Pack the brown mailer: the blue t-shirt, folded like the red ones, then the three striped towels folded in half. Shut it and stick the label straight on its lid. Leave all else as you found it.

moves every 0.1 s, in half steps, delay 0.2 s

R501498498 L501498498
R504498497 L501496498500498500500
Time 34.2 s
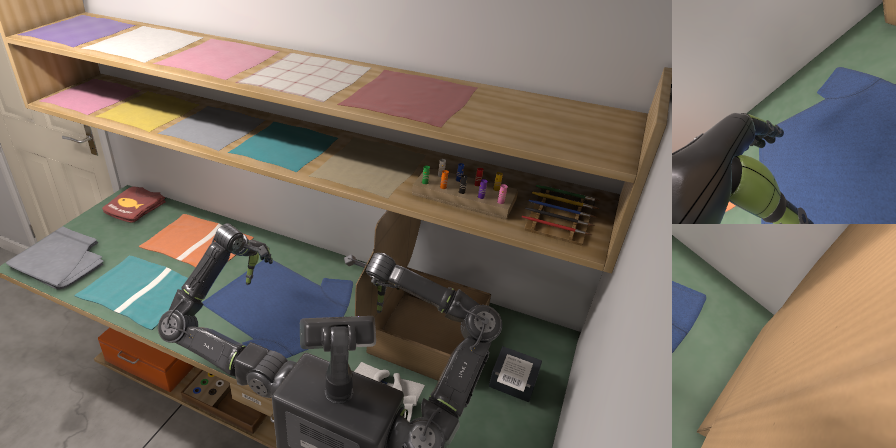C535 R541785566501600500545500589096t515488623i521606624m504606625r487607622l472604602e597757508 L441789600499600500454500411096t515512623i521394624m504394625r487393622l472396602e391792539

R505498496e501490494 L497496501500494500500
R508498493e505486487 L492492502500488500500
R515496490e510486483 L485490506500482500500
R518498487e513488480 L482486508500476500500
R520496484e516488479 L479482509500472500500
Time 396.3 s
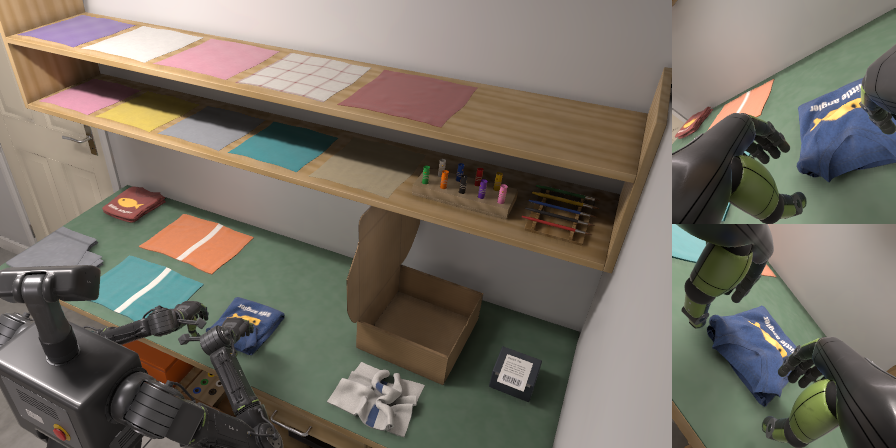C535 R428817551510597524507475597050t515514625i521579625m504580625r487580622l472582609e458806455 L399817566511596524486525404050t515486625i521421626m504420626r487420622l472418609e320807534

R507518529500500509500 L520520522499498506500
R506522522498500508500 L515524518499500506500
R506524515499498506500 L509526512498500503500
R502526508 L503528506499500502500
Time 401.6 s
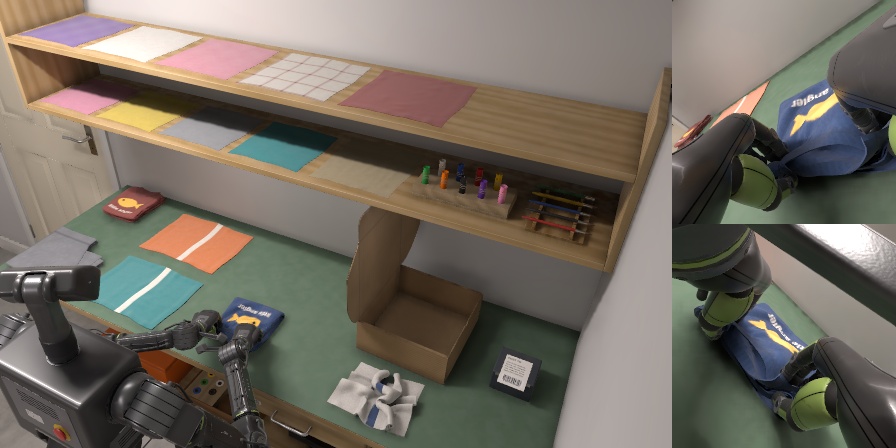C535 R432834564504592538508462592005t516542622i521560624m504564624r487560622l472562609e452811451 L405836578506593536485536408008t515461622i521439625m504438624r487441621l472440609e322808532

Rm500497500 Lt502488496
Rt501511496r500499500l500499500 L499500502
Lt502487496m500504499l500501500
Ri500492498m500497499r500498500l500498500 Li499509498r500501500
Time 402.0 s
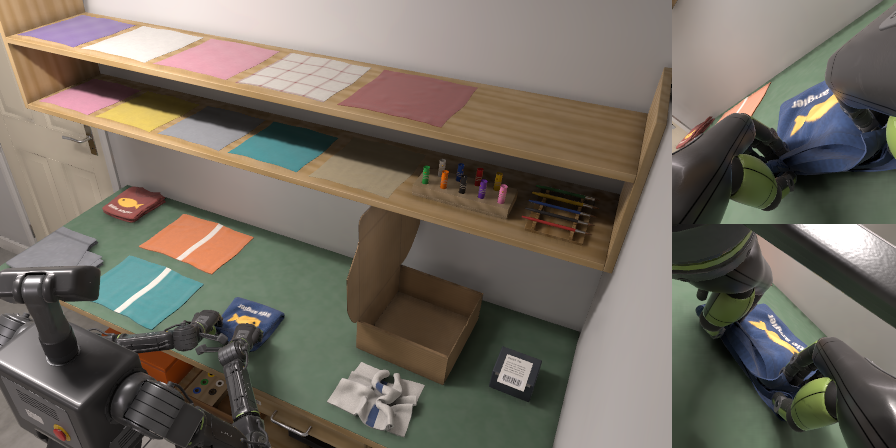C535 R432835565504592539508461592004t516542622i520559624m504563624r487559622l472561609e452811451 L405836578506593536485537408007t515461622i521439624m504439625r487442621l472440609e322808532

Rt501512495i500491497 L498500499
Rm500496499 Lt502487495m501504498l500501500
Lt502486495i500510497m501505499r500502500l500501500
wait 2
Ri500491497 Li499511497m500505498l500501500
Rt501513495r500499500 Lr500501500
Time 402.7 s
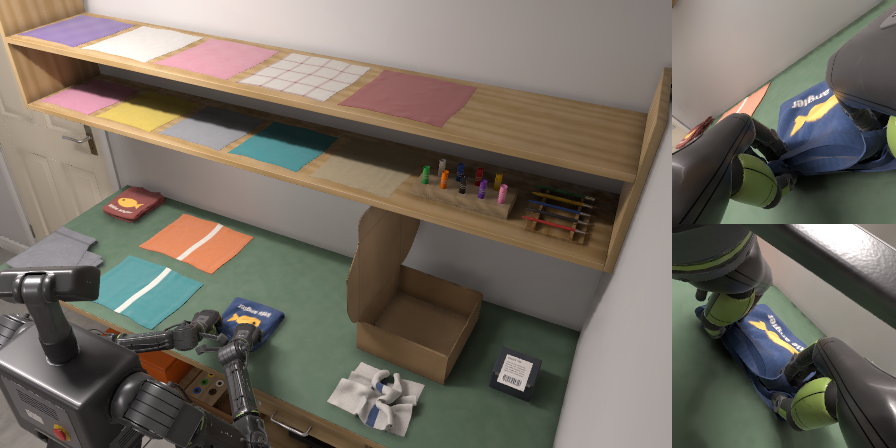C535 R432834565504592539508461592003t516542622i521559625m504562625r487558622l472559609e452811451 L405836578506593536485537408006t515461623i521440626m504440625r487444622l472442609e322808532

Lt502485495
Lt502484494i500511496m500505498r500502500l501501500
Rr500498500l500499500 L498500499
R500496500 L498496499
R500488500t501513495 L499488502l500501500
R502478501 L501478503
R501470503 L501468503501500498500i499511496m500505498
R499462502i499490497m501496499 L499460502
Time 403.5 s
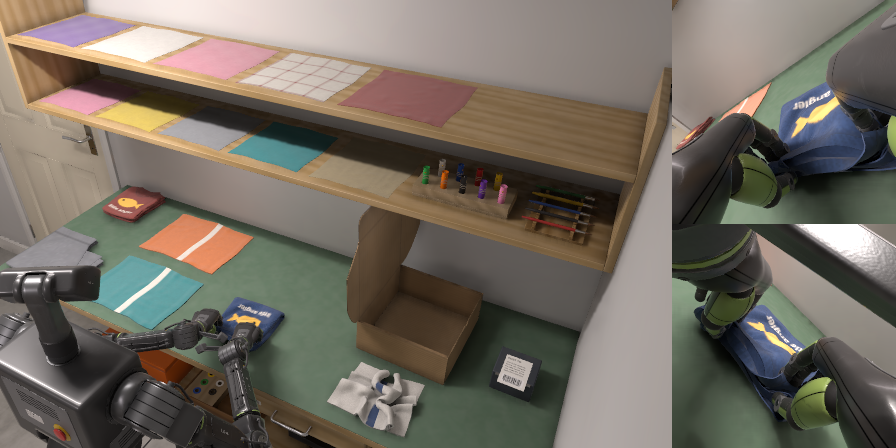C535 R432832565504592539508461592003t516542622i521559625m504562625r487556622l472558609e453810452 L405834579506593536485536408006t515461623i521440625m504440625r487445622l473444609e323807533

R499460502 L499458502
R501462503 L499462502502500501500
R501468503l500499500 L499466502
R500478500t501514494m500496498 L499476502
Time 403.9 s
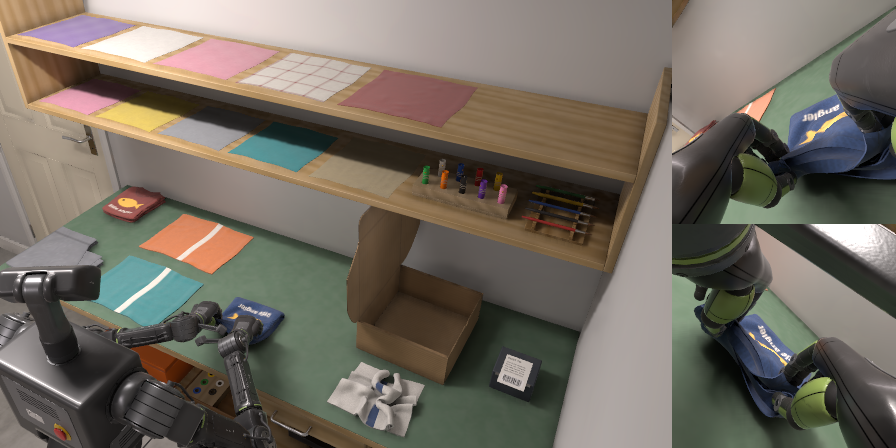C535 R432825566504592539508461592003t516542622i521559625m504561625r487556622l472558609e455808454 L406826579506593537485537408006t515461623i521440625m504441625r487445622l473444609e324806534

R500486500i500489496 L500486500
R498492499
hold
hold
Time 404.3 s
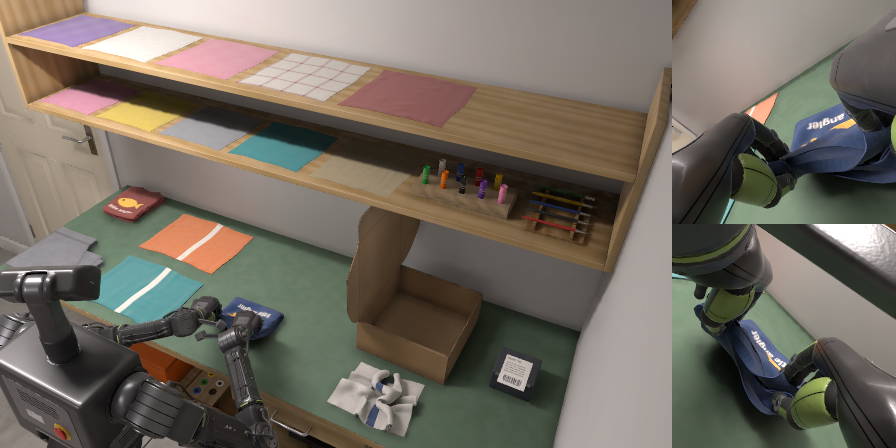C535 R433822566504592539508461592003t516542622i522559625m504561625r487556622l472557609e455808455 L406823580506593537485537408006t515461623i521440625m504441625r487445622l473444609e325805535

R497492501 L497490501501500498500
R498484503501500498500 L498484503502500497500e498492508
R498472508501502494500 L498472508501500494500e496490511
R498460512503502490500 L496460511502500492500e495490513
R495450513504502489500 L494450515503500490500e495488513
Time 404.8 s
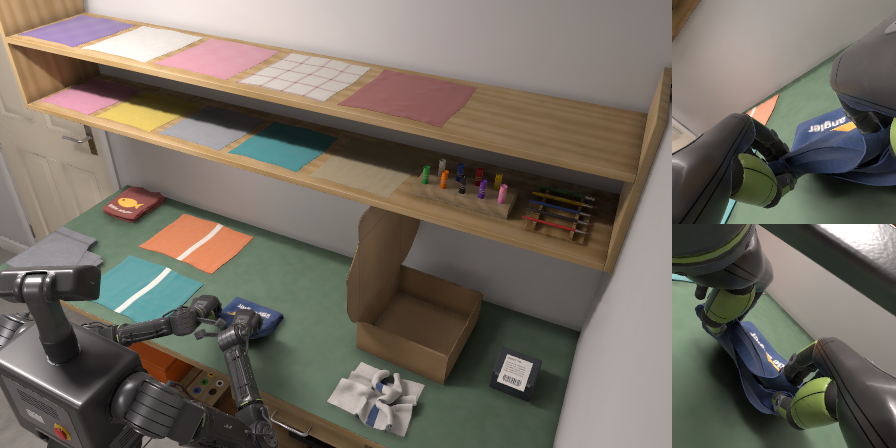C535 R432820567505592539508461592003t516542622i522559625m504561625r487556622l472557609e455807457 L406821580507592537486538409006t515461623i521440625m504441625r487445622l473444609e324804536

R494444515502502488500 L494446515504500489500e494486515
R492442514502502488500 L492442514504500489500
R490444513502502488500 L490442513504500489500
R488444509502502488500 L488444509504502489500
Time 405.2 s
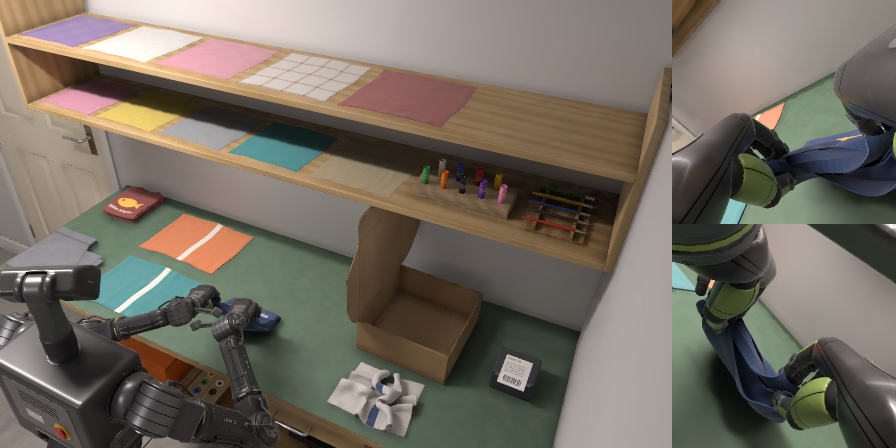C535 R432809570513590541506458591003t516542622i522559625m504561625r487556622l472557609e455804464 L405810584514591540489541410006t515461623i521440625m504441625r487445622l473444609e323801539

R487444507504502489500 L487444507506500490500
R487442507504502493500 L485442506506500494500
R486442504505502496500 L486442504505500496500
R486444504504500497500e501478530 L484444505504500497500e498478520
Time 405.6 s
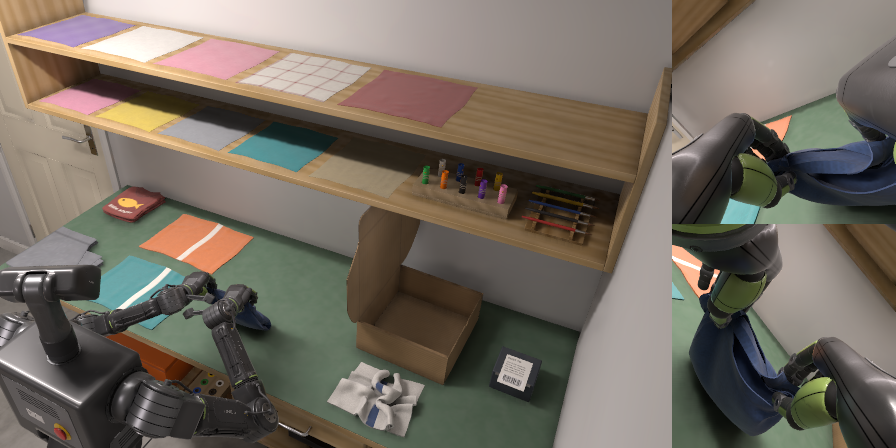C535 R430797572521588543504456590003t516542622i522559625m504561625r487556622l472557609e453801471 L404798586522588542491545411006t515461623i521440625m504441625r487445622l473444609e321799542

R485444506504500497500e501476530 L484446505504500497500e497478521
R484444505504500497500 L482444504505498498500e497480517
R480444503505500498500 L480444503506498497500e498480515
R480442503506500497500 L480444503
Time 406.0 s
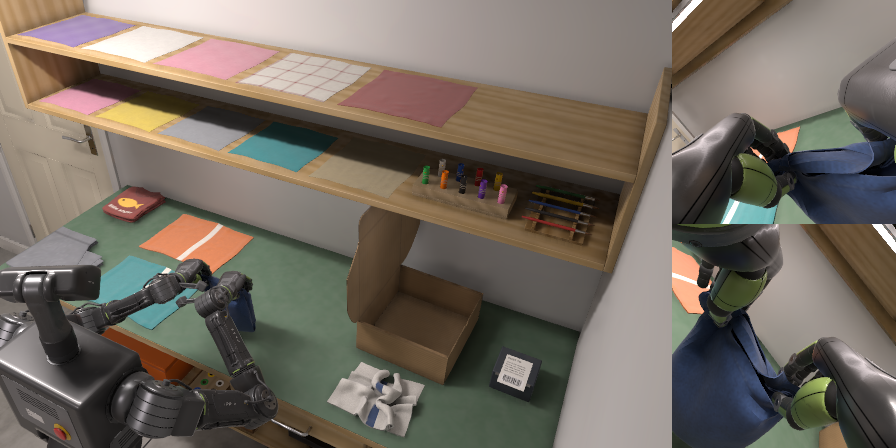C535 R427785574523586545503453588003t516542622i522559625m504561625r487556622l472557609e453796478 L400786588523586545492548412006t515461623i521440625m504441625r487445622l473444609e321794546

R480444503 L478444502504500497500
R478444502504500497500e498468533 L477444501505500496500
R478446499505500498500e511456529 L477446501506500497500
R476444498506500497500e514450528 L476446498505498498500
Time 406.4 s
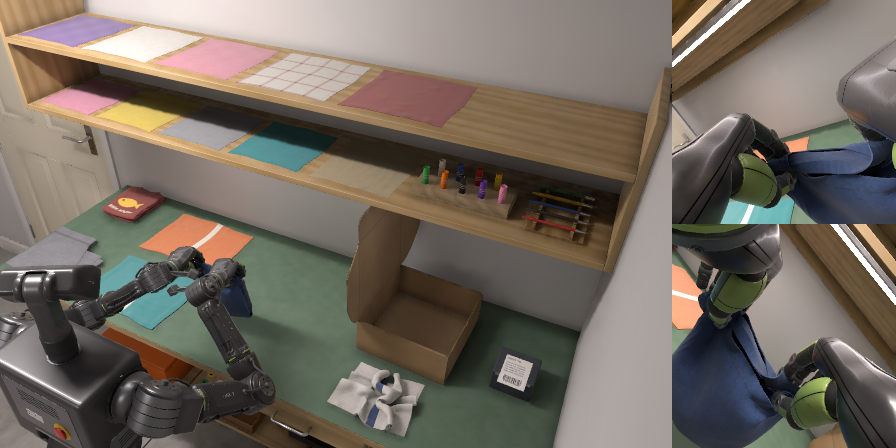C535 R423773575524584548502450587003t516542622i522559625m504561625r487556622l472557609e451790485 L396774588525584548494551414005t515461623i521440625m504441625r487445622l473444609e320790549

R477446496e514446528 L474444497504498497500
R477452496504500497500e506456526 L477450496504500497500
R481458497504500497500e495470522 L480458496504500497500
R484468496503500499500e491482516 L484470496
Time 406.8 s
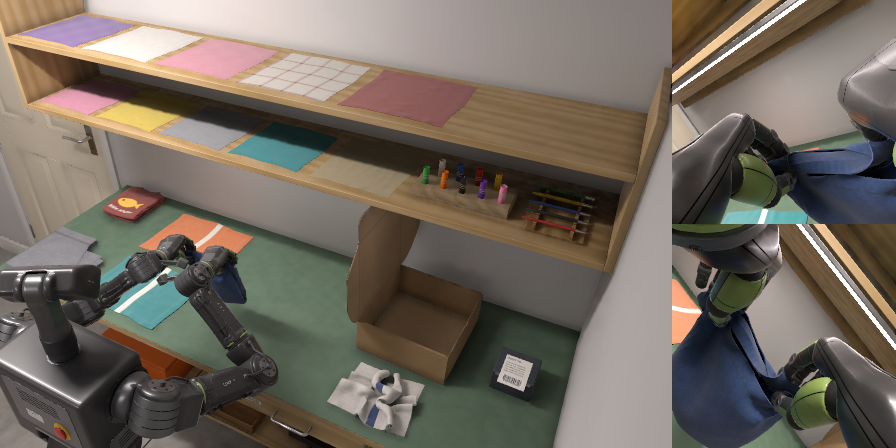C535 R418762575526582551501447585003t516542622i522559625m504561625r487556622l472557609e454780491 L391763589526582551496554416005t515461623i521440625m504441625r487445622l473444609e320786552

R490480497 L489480496503500499500
R495492497 L495490497
R499496497
hold
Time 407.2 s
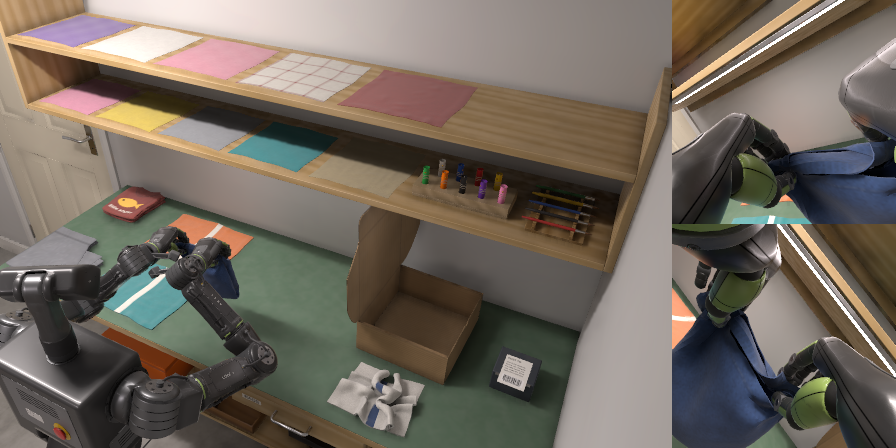C535 R414757575527581552501446584003t516542622i522559625m504561625r487556622l472557609e452777494 L388757588527581552496555417005t515460623i521440625m504441625r487445622l473444609e319784553

hold
hold
hold
R502498497 L500496496
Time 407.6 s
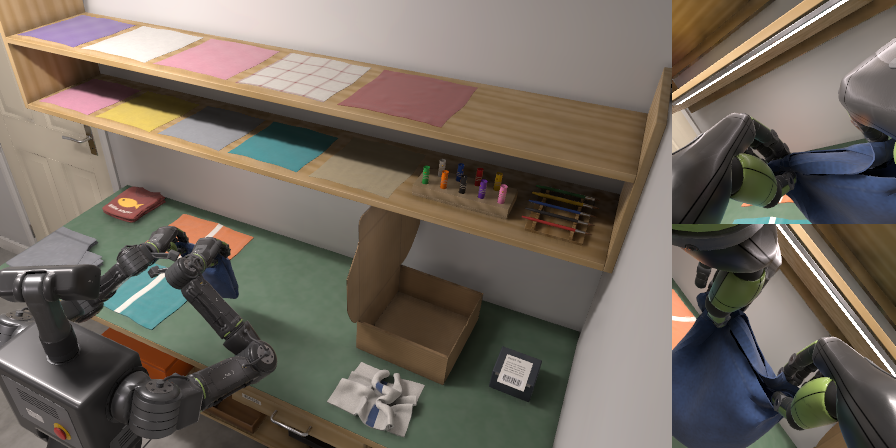C535 R414757575527581552501446584003t516542622i522559625m504561625r487556622l472557609e452777494 L388757588527581552496555417005t515460623i521440625m504441625r487445622l473444609e319784553

hold
hold
hold
hold
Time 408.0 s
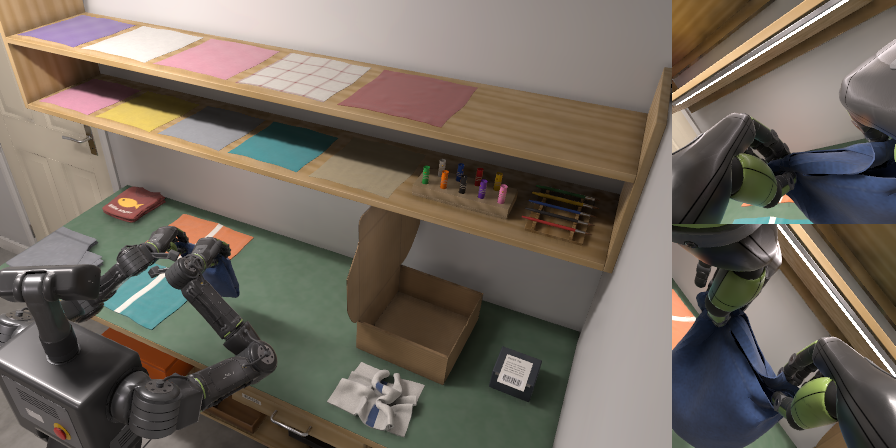C535 R415757575527581552501446584003t516542622i522559625m504561625r487556622l472557609e452777494 L388757588527581552496555417005t515460623i521440625m504441625r487445622l473444609e319784553

hold
hold
hold
hold
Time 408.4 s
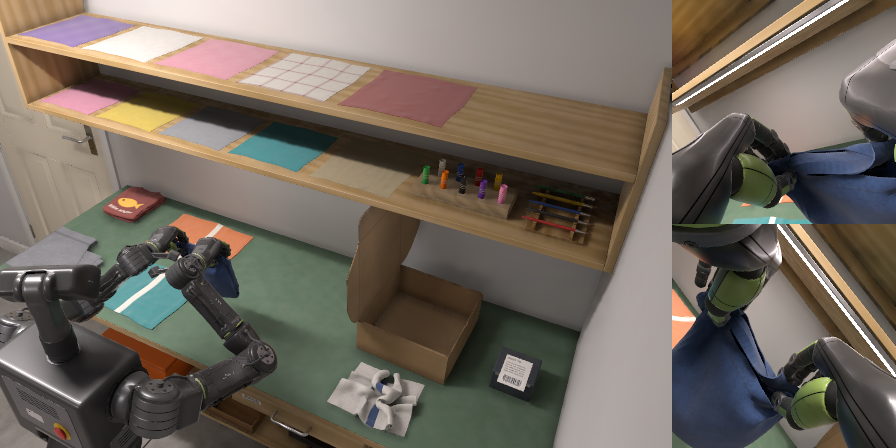C535 R415757575527581552501446584003t516542622i522559625m504561625r487556622l472557609e452777494 L388757588527581552496555417005t515460623i521440625m504441625r487445622l473444609e319784553

hold
Le515516490
Le536538472
L499498497e550550459
